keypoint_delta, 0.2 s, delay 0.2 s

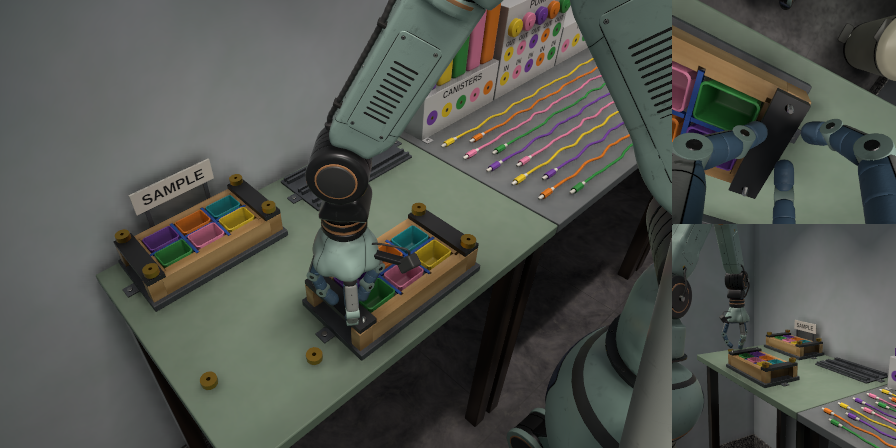R -12 625 520, 0 100 0, -81 0 -59, 33, tips 0 -25 147, 21 13 146, -21 12 147. Base. Camera 1496, -3 67 74, 100 5 0

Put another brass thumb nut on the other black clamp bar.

R469506479470499526531500477t500500499i500500500m500500500
